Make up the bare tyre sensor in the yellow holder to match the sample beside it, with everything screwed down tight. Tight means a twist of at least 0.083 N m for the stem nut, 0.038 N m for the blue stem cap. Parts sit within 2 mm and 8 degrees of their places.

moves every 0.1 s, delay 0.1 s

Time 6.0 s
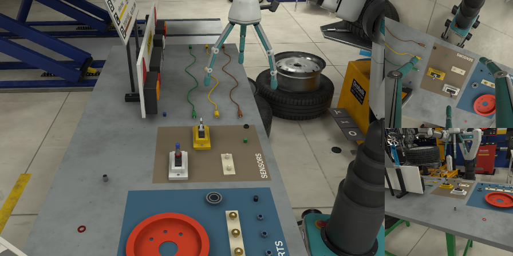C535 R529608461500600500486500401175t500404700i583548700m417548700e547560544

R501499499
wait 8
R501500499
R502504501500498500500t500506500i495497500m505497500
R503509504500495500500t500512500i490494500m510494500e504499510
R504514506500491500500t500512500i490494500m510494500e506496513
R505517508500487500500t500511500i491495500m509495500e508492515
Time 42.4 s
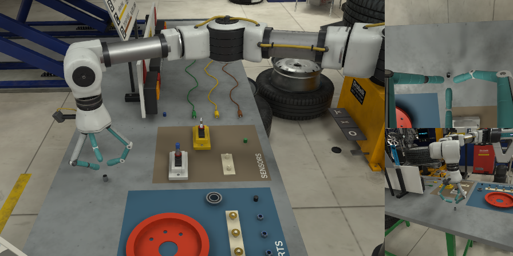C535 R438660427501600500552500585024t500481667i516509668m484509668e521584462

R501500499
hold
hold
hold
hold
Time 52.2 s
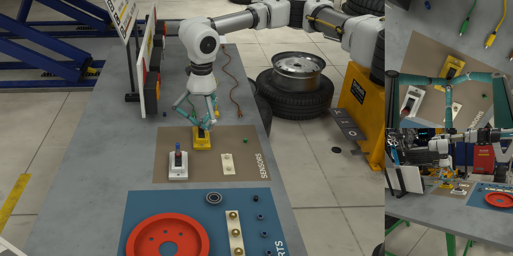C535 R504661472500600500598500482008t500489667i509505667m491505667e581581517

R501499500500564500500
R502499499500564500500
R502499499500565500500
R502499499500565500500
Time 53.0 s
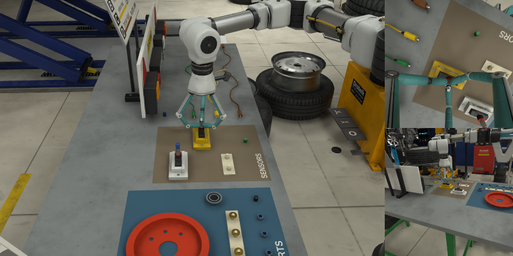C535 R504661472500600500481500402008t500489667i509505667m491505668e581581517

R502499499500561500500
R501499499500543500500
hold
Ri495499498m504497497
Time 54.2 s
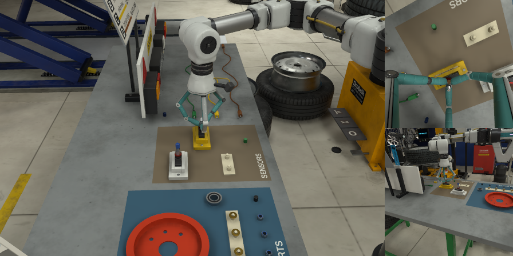C535 R504661472500600500422500437011t500488667i510506667m489506668e581582517

R501499499500436500500i502501500m498501500e500498500
R501498499500435500500
R501498499500435501500i502501500m499501500
R501498499500435500500
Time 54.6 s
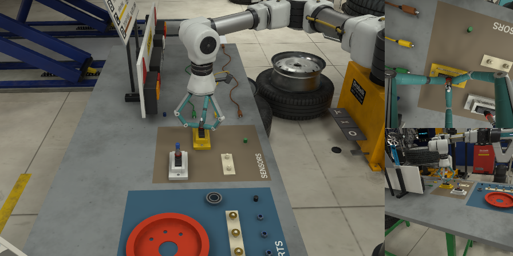C535 R504661472500600500485500401016t500485667i512507667m487507668e581581517

R501499499500435500500
R500498499500435500500
R500499499500435501500t500499501
R500498499500435501500e500499500
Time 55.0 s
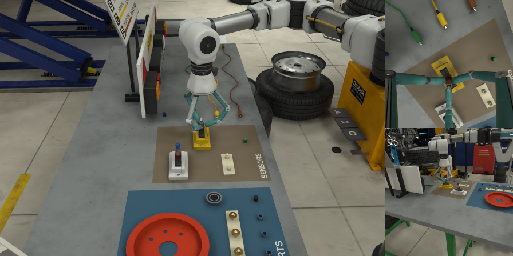C535 R504661472501600500560499420018t500485667i513508668m487508668e581582517

R501498499500435501500
R501498499501435500500
R501498499501435500500
R501499499500435500500
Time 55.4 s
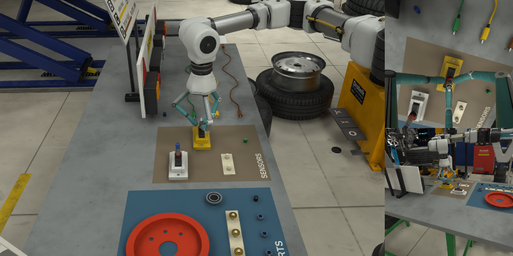C535 R504661472500600500599500486018t500485668i513508668m487508668e581581517

R501499499500435500500e500498500
R501499499500435500500
R501498498500434500500
R501498498500434500500
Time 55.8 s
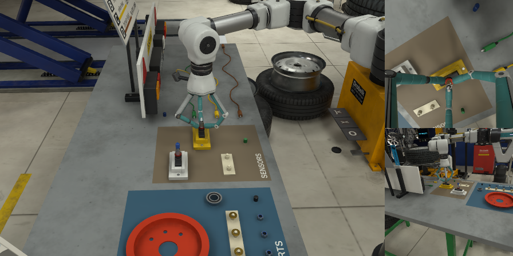C535 R504661472500600500579500561018t500485668i513508668m487508668e581581517

R501498498500435500500
R501498499500435500500
R501498499500435500500
R501498499500435500500
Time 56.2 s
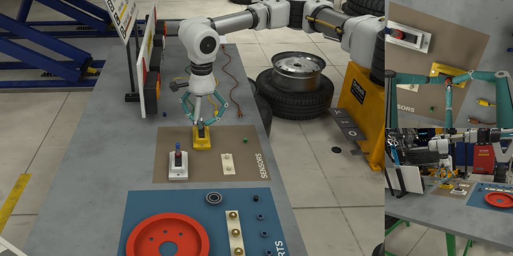C535 R504660472500600500511500599018t500485668i513508668m487508668e581581517

R501499499500435500500e502498501
R502499499500435500500
R502498499500435500500
R502498499500435500500
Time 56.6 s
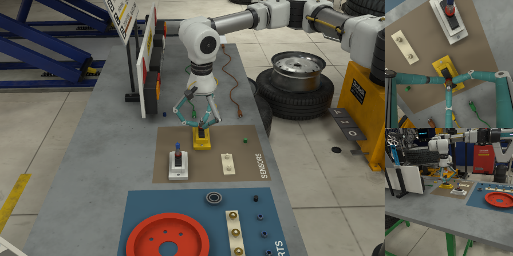C535 R504660472500600500437500578018t500485668i513508668m487508668e581581517

R501499499500435500500
R501499499500435500500
R501498499500438500500
R501498499500457500500
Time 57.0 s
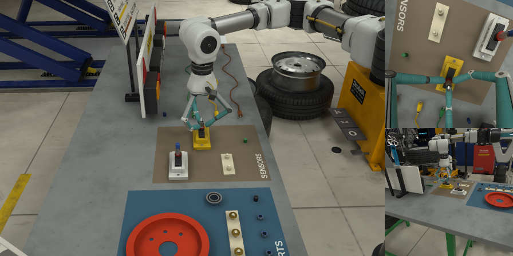C535 R504660472500600500400500510018t500485668i513508668m487508668e581581517

R501499499500478500500
R501499499
hold
hold
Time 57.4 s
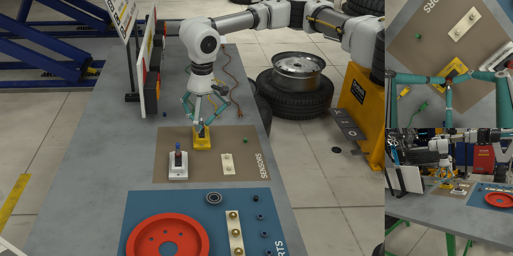C535 R504660472500600500404500472018t500485668i513508668m487508668e581582517

Rt500503500i498499500m503498500
Rt500505500i496497500m505497500
Rt500506500i496497500
Rt500506500i496497500m501500500
Rt500501499i499500500m501499499
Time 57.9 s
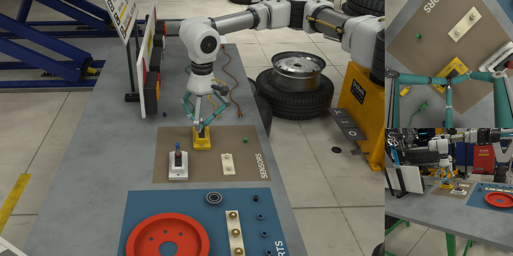C535 R504660472500600500404500472010t500489668i510505668m490506668e581582517

Rt500503497i496498497m504497497
R501499499500503500500m506495496
R501499499500522500500m505497498e500497500
R501498499500543500500i497499498m504497498
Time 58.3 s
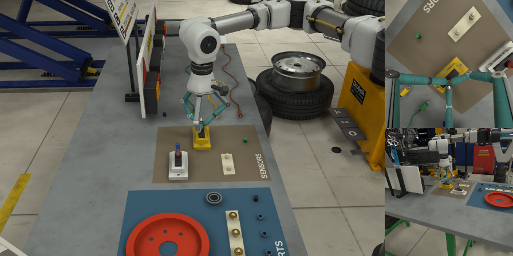C535 R504660472500600500403500474009t500490667i509505667m490506667e581582517

R501498499500559500500
R501498499500564500500
R501499499500565500500i496498498
R500499499500565500500t500503498m505497497
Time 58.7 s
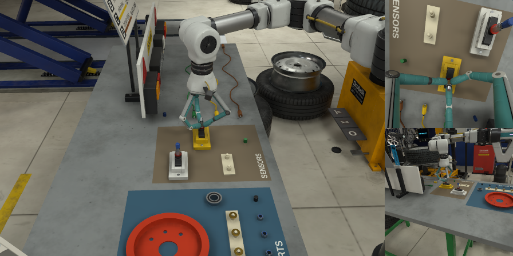C535 R504660472500600500409500541009t500490667i510505667m490506668e581581517

R500499499500565500500i495498498
R501499499500565500500
R501498499500565500500e500498500
R501498499500565500500
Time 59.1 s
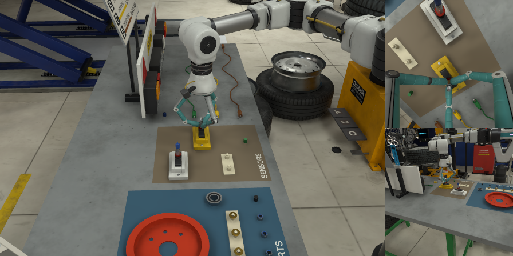C535 R504661472500600500465500594009t500490667i509505667m491506667e581582517

R500498499500565500500
R501499499500565500500
R501499499500565500500
R501499499501566500500
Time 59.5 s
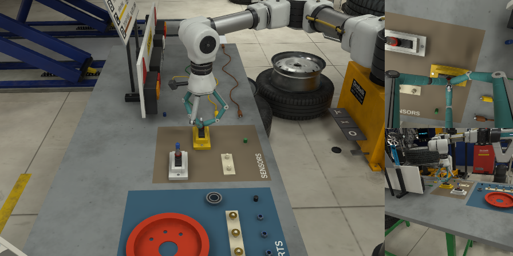C535 R504661472500600500543500591009t500490667i509505667m490506667e581581517

R501498499501566500500
R501498499500565500500e500499500
R501498499500565500500
R501498500500565500500
